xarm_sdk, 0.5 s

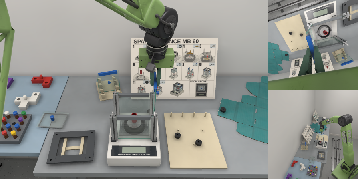R 731 -136 283, 1 0 -100, -54 84 -1, 9. Base. Camera 141 -451 814, 64 44 -64, 56 -83 -1
arm.set_servo_cartesian([730.7, -136.1, 283.4, -179.6, 0.2, -147.5])
arm.set_gripper_position(73)
base.move(0.0, 0.0, 0.0)

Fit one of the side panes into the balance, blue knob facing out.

arm.set_servo_cartesian([730.8, -136.1, 205.7, -179.6, 0.1, -147.5])
arm.set_gripper_position(1)
